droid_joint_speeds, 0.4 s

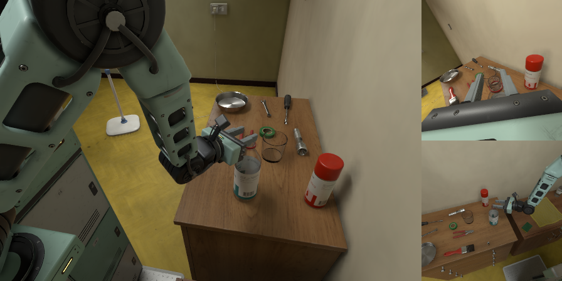R joints -28 40 20 133 -7 -68 -12, 597 308 282, 58 78 -21, 80 -60 -1, 38. Torso joints 884. Camera 607 -199 679, -16 75 -64, 98 19 -3

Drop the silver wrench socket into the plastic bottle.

[-0.20, -0.22, 0.06, 0.13, 0.26, 0.36, -0.18, 0.66, 0.000]
